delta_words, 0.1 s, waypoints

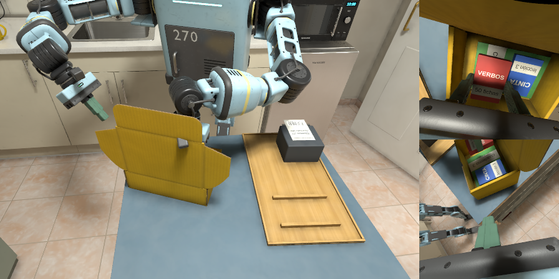R -310 456 644, 54 83 -14, -39 10 -91, 0. L -47 520 533, 0 100 1, -97 0 26, 57. Base. Camera 612, 2 64 77, 100 -3 0

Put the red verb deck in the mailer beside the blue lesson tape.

R near 2 tipaway 0 L down 17 tipaway 0 close 11 B500500500
